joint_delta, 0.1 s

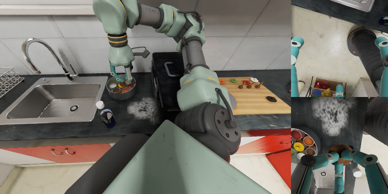R joints 116 55 -87 122 -110 128 99, 375 -254 274, 0 0 -100, -26 97 0, 8, tips 0 -10 143, 12 6 145, -12 6 145. L joints 136 23 -113 63 -102 135 -103, 522 194 434, 0 0 -100, 0 -100 0, 142, tips 0 82 147, 71 -41 147, -71 -41 147. Torso joints 353. Base. Head -48 48. Camera 81 -57 546, 44 -50 -74, -74 -67 1

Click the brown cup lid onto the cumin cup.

R500502501502500500500492t500513492i475490483m525492484 L501500501502500500502500 B530529501
